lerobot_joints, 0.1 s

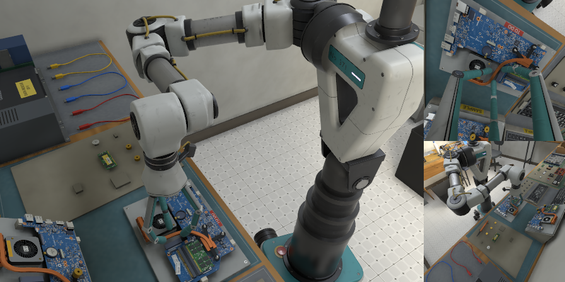R joints 86 23 -84 124 82 -94 -1, 459 55 44, 1 6 -100, -17 98 6, 30, tips 0 -13 201, 20 15 200, -23 11 200. Torso joints 269. Base. Camera 492 487 694, -20 -71 -68, -96 28 0
{"j1.pos": 85.9, "j2.pos": 23.4, "j3.pos": -83.7, "j4.pos": 123.6, "j5.pos": 82.2, "j6.pos": -93.6, "j7.pos": -0.6, "grip.pos": 17, "thumb_x.pos": 0.0, "thumb_y.pos": -13.1, "thumb_z.pos": 200.5, "index_x.pos": 19.9, "index_y.pos": 15.0, "index_z.pos": 199.9, "middle_x.pos": -23.0, "middle_y.pos": 11.3, "middle_z.pos": 200.0, "t1.pos": 269.2, "forward.pos": 0.0, "left.pos": 0.0, "turn_left.pos": 0.0}

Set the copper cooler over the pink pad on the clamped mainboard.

{"j1.pos": 87.3, "j2.pos": 29.5, "j3.pos": -81.5, "j4.pos": 126.7, "j5.pos": 85.4, "j6.pos": -94.9, "j7.pos": -6.3, "grip.pos": 18, "thumb_x.pos": 0.0, "thumb_y.pos": -13.5, "thumb_z.pos": 200.2, "index_x.pos": 19.8, "index_y.pos": 15.0, "index_z.pos": 199.9, "middle_x.pos": -23.0, "middle_y.pos": 14.5, "middle_z.pos": 199.3, "t1.pos": 269.3, "forward.pos": 0.2, "left.pos": 0.0, "turn_left.pos": 0.0}
